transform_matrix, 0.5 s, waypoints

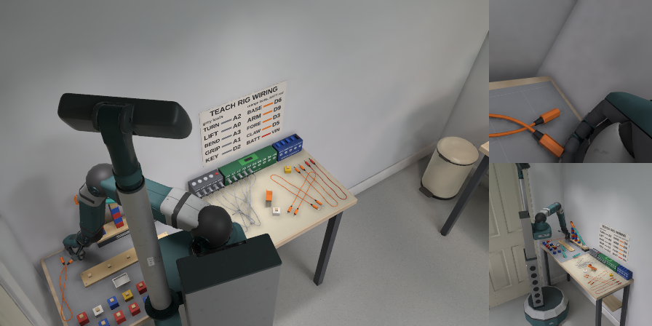R 447 452 0, -7 10 -99, 79 62 1, 0, tips 18 35 106, 20 48 107, 6 44 63. Base. Camera -613 160 1449, 66 -24 -71, -34 -94 1
matrix: -0.611 0.788 -0.072 0.447 0.782 0.615 0.103 0.452 0.125 0.006 -0.992 0.000; gripper: 0.000; thumb: 0.018 0.035 0.106; index: 0.020 0.048 0.107; middle: 0.006 0.044 0.063
base: 0.000 0.000 0.000

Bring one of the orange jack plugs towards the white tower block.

matrix: -0.608 0.790 -0.072 0.449 0.784 0.613 0.102 0.448 0.125 0.006 -0.992 0.000; gripper: 0.012; thumb: 0.017 0.024 0.106; index: 0.017 0.067 0.109; middle: 0.006 0.044 0.065
